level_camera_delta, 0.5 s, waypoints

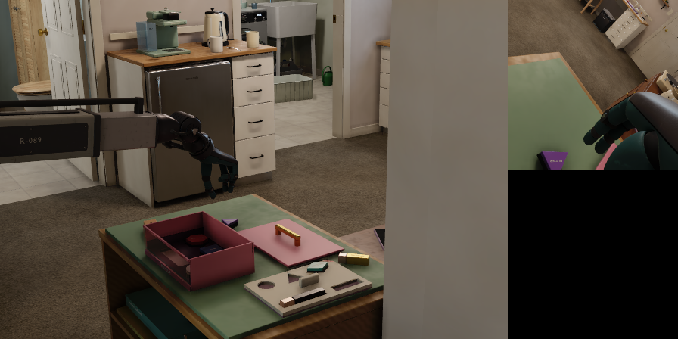R -107 628 1797, 8 100 -3, 65 -3 76, 40, tips 15 20 122, 24 75 123, 6 75 123, -9 31 78, -18 32 69. Base. Camera 1554, -1 30 95, 100 3 0

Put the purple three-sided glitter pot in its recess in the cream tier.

R514546530508547505503t500498500i500502500m500502500r500500500l501500501 B500500500
